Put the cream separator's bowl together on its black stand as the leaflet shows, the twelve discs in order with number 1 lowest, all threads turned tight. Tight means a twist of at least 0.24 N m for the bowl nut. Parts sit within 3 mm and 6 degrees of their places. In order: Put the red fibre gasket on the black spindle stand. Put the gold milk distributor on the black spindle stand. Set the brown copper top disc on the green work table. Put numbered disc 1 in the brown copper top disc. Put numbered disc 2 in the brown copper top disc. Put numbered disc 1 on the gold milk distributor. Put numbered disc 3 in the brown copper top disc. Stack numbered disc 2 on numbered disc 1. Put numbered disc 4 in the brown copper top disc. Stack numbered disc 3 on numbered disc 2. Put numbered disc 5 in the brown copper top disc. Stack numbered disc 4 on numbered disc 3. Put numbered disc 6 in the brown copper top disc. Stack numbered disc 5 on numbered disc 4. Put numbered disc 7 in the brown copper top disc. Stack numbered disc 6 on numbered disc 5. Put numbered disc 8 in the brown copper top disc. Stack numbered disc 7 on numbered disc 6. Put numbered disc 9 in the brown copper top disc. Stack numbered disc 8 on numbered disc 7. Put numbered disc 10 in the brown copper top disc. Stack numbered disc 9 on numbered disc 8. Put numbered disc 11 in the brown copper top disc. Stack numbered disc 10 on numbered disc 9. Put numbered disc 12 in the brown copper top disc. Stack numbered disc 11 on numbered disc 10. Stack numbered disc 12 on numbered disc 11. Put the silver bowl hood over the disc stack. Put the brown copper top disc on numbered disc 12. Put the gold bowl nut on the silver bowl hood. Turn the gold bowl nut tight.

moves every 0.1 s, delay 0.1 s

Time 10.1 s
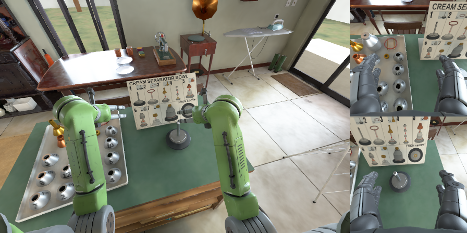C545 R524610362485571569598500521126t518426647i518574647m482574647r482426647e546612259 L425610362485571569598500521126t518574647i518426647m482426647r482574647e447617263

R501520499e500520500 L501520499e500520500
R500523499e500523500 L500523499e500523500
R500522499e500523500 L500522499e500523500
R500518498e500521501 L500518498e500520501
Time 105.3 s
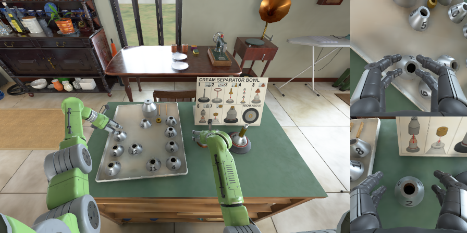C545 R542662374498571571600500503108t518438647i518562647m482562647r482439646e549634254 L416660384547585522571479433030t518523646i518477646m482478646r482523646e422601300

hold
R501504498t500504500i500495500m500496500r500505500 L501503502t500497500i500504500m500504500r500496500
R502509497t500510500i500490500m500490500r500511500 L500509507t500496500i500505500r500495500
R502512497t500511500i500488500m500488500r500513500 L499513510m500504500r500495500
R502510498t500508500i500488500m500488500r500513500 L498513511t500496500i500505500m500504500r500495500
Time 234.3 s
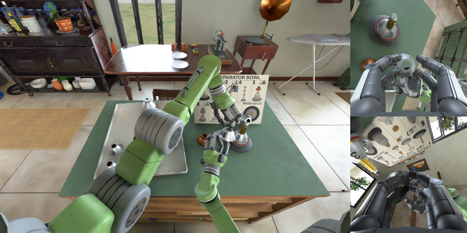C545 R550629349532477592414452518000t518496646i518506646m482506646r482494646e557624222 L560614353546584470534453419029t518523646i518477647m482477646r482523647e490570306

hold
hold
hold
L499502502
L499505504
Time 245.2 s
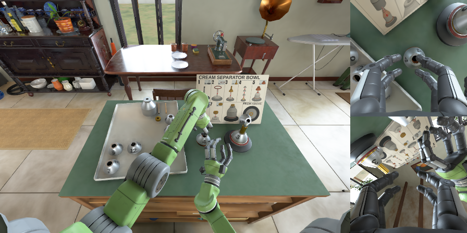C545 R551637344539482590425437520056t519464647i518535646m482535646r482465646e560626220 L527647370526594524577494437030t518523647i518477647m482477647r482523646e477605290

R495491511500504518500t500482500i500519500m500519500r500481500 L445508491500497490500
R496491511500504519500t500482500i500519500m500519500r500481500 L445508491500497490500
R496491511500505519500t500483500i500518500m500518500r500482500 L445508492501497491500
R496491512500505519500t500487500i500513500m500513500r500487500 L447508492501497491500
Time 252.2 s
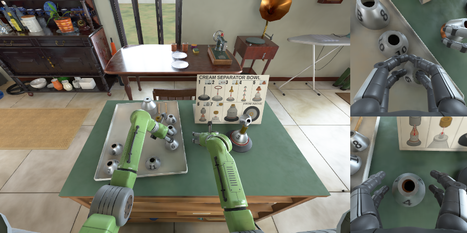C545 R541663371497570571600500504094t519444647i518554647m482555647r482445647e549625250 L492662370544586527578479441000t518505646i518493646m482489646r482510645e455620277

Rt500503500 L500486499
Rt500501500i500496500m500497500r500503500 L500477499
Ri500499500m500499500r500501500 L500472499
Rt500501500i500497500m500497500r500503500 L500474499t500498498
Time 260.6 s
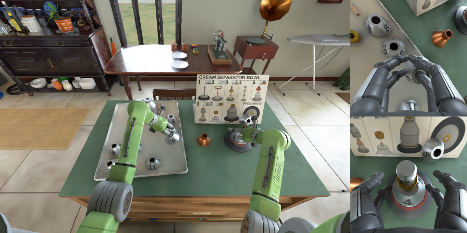C545 R590654371497571571600501504109t519437647i518562647m482551649r482449650e558621258 L492649370544586527578479441000t518506646i518493646m482490646r482509645e455614279

Rm500512498r500489498
Rr500492498
Rm500505498
R500497499
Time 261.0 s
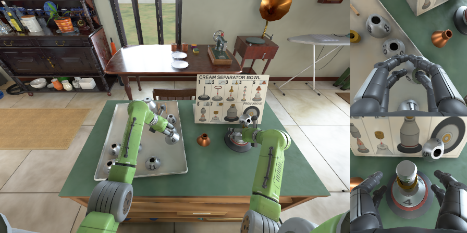C545 R590654371497571570600501504110t519437647i518563647m482562647r482438647e558621258 L492649370544586527578479441000t518506646i518493646m482490646r482509645e455614279

R500489499r500499499
R500479499
R499464499
R499452499
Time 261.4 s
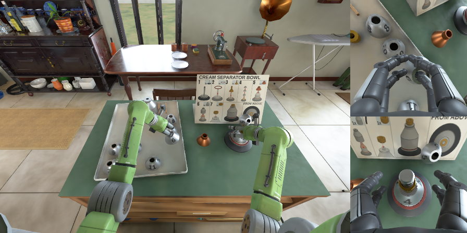C545 R590646370497571571600501504110t519437647i518563647m482563646r482438647e558619259 L492649370544586527578479441000t518506646i518493646m482490646r482509645e455614279

R499446500
R499448499
R499458499
R499471499
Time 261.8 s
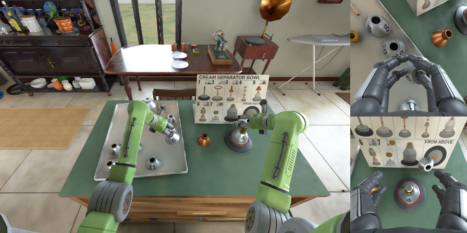C545 R590626371497571571600501504110t519437647i518563647m482563646r482437646e560611263 L492649370544586527578479441000t518506646i518493646m482490646r482509645e455614279

R500485499
Re505518510
hold
hold
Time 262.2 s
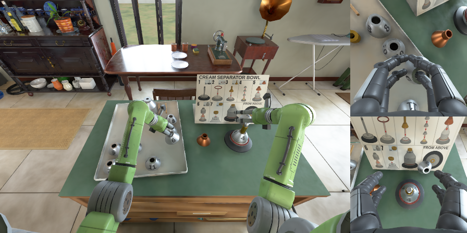C545 R590622371497571571600501504110t519437647i518563647m482563646r482437646e561611264 L492649370544586527578479441000t518506646i518493646m482490646r482509645e455614279

hold
R507499503503500501500t500503500i500498500m500497500r500503500
R516500508506500503500t500509500i500493500m500491500r500509500
R529501515509500506500t500512500i500489500m500487500r500512500
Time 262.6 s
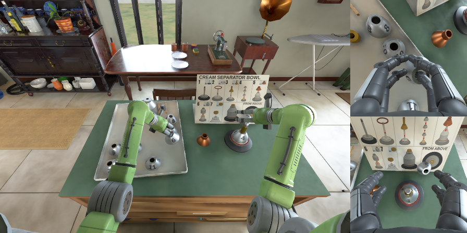C545 R593622373495568573600502504104t519440647i518560647m482560646r482441646e562611265 L492649370544585527578479441000t518506646i518493646m482490646r482509645e455614279

R537501520512500508500i500489500m500487500r500512500
R541503522515500508500t500506500i500489500m500487500r500512500
R539507521516500508500t500504500i500489500m500487500r500512500
R533515517516500509500t500505500i500489500m500488500r500512500
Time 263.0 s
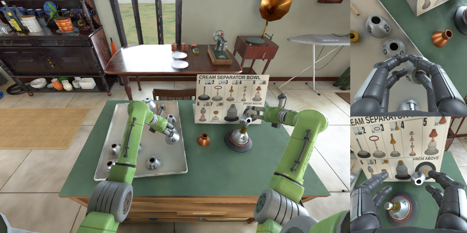C545 R608624382487553584599513507080t519450647i518546647m482543646r482456646e571613270 L492649370544586527578479441000t518506646i518493646m482490646r482509645e455614279

R524522512516501509500t500507500i500489500m500488500r500512500
R515532507515501509500t500508500i500488500m500488500r500512500
R508538504515501508500t500509500i500488500m500488500r500512500
R503543501515501508500t500510500i500488500m500494500r500511500
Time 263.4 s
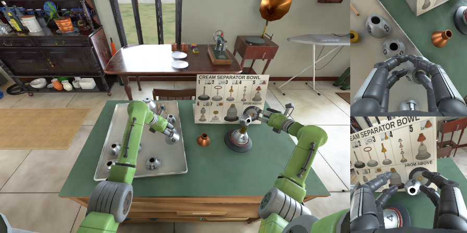C545 R616635386482533593597524510057t519460647i518533647m482529647r482470647e575620271 L492649370544586527578479441000t518506646i518493646m482490646r482509645e455614279

R501542500514501507500t500512500i500494500m500495500r500505500
R499537501511501506500t500512500i500494500m500496500r500504500
R498528505507501504500t500502499i500496499r500503499
R497520509504500502500t500506498i500486497m500488497r500512497
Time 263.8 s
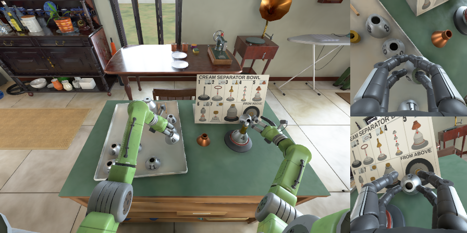C545 R616650388481516597594530514036t519472647i518524647m482524646r482477646e576627271 L492649370544586527578479441000t518506646i518493646m482490646r482509645e455614279

R496513510t500505500i500499500m500499500r500500501 Li500503498
R497506507t500507499i500493498m500493498r500506499
Rt500499501i500505501m500505501r500495501
Rt500500501m500504501
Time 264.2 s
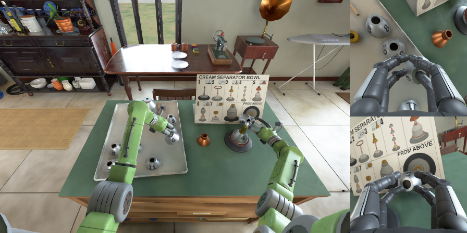C545 R615654391480515597594531514025t519477646i518518645m482518645r482482646e578628274 L492649370544586527578479441000t518506646i518492646m482490646r482509645e455614278

Rt500500501r500495501
hold
hold
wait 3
R502502506t500506500i500496500m500496500r500505500
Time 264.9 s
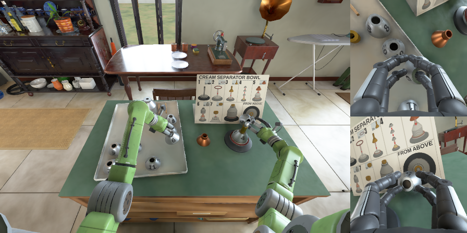C545 R615654391480515597594531514029t519477647i518523646m482522646r482477646e577628274 L492649370544586527578479441000t518506646i518492646m482490646r482509645e455614279

R506505513500499501500
R509506517t500506500i500495500m500496500r500505500
R510506516t500506500i500496500m500496500r500505500
R506503509t500506500i500496500m500496500r500505500 Li500504499
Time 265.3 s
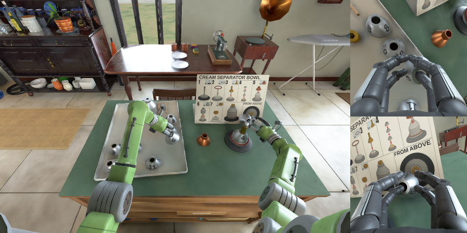C545 R618656396479514597594532516019t519484647i518518646m482519646r482482647e583624281 L492649370544586527578479441000t518506646i518492646m482490646r482509645e455614279

Rt500506500i500496500m500496500r500505500
Rt500506500i500496500m500495500r500505500 L498499498
Rt500506500i500495500m500501500r500500499
R499499499t500505500i500495500r500499500
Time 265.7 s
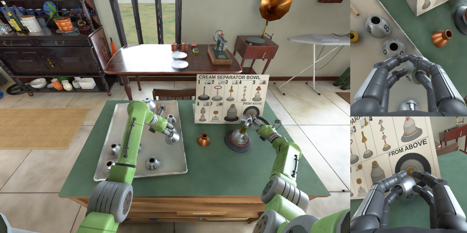C545 R619657398479515597594532515006t519492647i518514646m482515647r482487647e584624282 L492649370544586527578479441000t518506646i518493646m482490646r482509645e455615278

Ri500495500m500502500
Ri500495500
Ri500495500
Ri500495500
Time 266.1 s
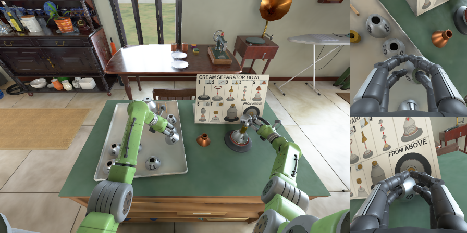C545 R620657398479515597594532515000t519495647i518509647m482517647r482485647e584623282 L492649370544586527578479441000t518506646i518493646m482490646r482509645e455614278

Rt500506497i500493497m500493498r500508497
Rt500505498i500496497m500494498r500506498
Rt500506498i500496497r500506498
Rt500505498
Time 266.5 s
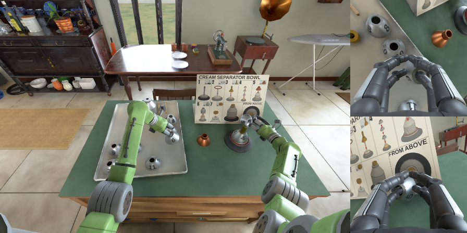C545 R620657398479515597594532515000t519496647i518508647m482513646r482489646e584623282 L492649370544586527578479441000t518506646i518493646m482490646r482509645e455614279

hold
Ri500494498
R499497498t500503498i500495498
R499492496
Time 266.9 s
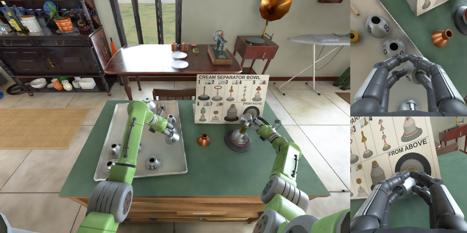C545 R620657398479515597594532515000t519496647i518509647m482513646r482489646e584624282 L492649370544586527578479441000t518506646i518493646m482490646r482509645e455614278

R500486492
R500480489
R500476487
R500477488
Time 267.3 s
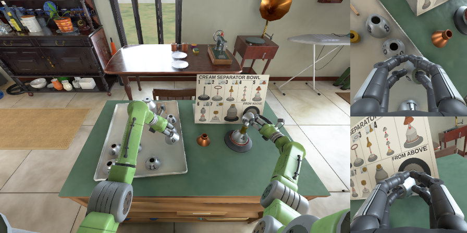C545 R620649394480515597594532515000t519496646i518509647m482513646r482489646e582624278 L492649370544586527578479441000t518506646i518493646m482490646r482509645e455614279

R500482490
R500490494i500496498
hold
Rt500503498
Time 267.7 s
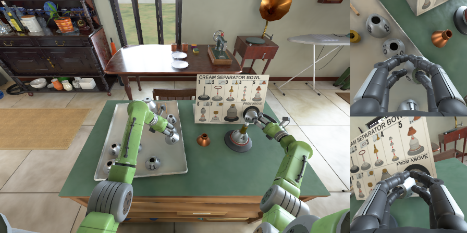C545 R620646392480515597594532515000t519496646i518509646m482513646r482489646e581624276 L492649370544586527578479441000t518506646i518493646m482490646r482509645e455614279

hold
Rt500502499
hold
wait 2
R499490500497499499500
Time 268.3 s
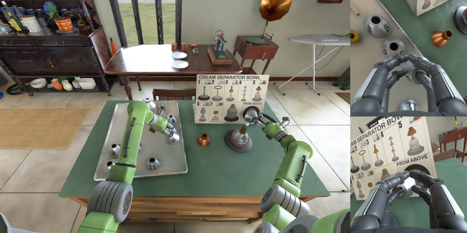C545 R620646392479515597594532515000t519496646i518509646m482513646r482489646e581624276 L492649370544586527578479441000t518506646i518493646m482490646r482509645e455614279

R499480500493499497500
R498468499488498494500
R496463498485497493500
R490461497483497493500e500477508
